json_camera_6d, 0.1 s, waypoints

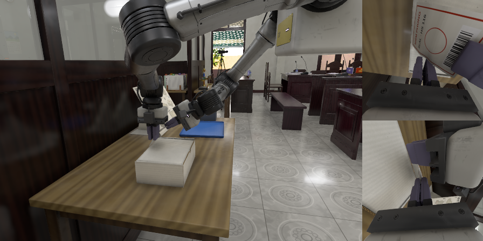R -43 14 825, -83 45 32, -51 -85 -11, 0. L -97 53 792, 1 97 26, 98 5 -21, 6. Base. Camera 1172, -3 -97 -26
{"right": {"position": [-0.043, 0.014, 0.825], "rotation": [-0.225, 0.256, -0.940, -0.508, -0.854, -0.111], "gripper": 0.000}, "left": {"position": [-0.097, 0.053, 0.792], "rotation": [0.218, -0.251, 0.943, 0.976, 0.049, -0.213], "gripper": 0.006}, "base": [0.000, 0.000, 0.000]}

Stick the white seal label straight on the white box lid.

{"right": {"position": [-0.014, 0.038, 0.822], "rotation": [-0.207, 0.254, -0.945, -0.513, -0.851, -0.116], "gripper": 0.003}, "left": {"position": [-0.082, 0.067, 0.833], "rotation": [0.219, -0.260, 0.941, 0.975, 0.031, -0.218], "gripper": 0.013}, "base": [0.000, 0.000, 0.000]}
